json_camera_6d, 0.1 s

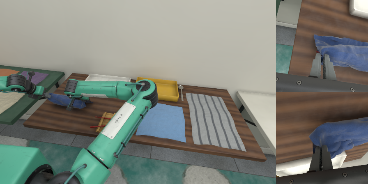R -343 48 904, -11 32 94, -99 -14 -7, 3. L -580 27 921, 17 35 92, 98 4 -20, 6. Base. Camera 698, 4 -78 -62
{"right": {"position": [-0.343, 0.048, 0.904], "rotation": [-0.109, 0.936, -0.333, -0.988, -0.139, -0.070], "gripper": 0.003}, "left": {"position": [-0.580, 0.027, 0.921], "rotation": [0.111, -0.935, 0.337, 0.978, 0.044, -0.202], "gripper": 0.006}, "base": [0.000, 0.000, 0.000]}

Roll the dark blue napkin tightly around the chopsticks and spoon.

{"right": {"position": [-0.343, 0.048, 0.904], "rotation": [-0.106, 0.954, -0.281, -0.989, -0.131, -0.072], "gripper": 0.005}, "left": {"position": [-0.581, 0.027, 0.921], "rotation": [0.112, -0.950, 0.291, 0.978, 0.054, -0.201], "gripper": 0.008}, "base": [0.000, 0.000, 0.000]}
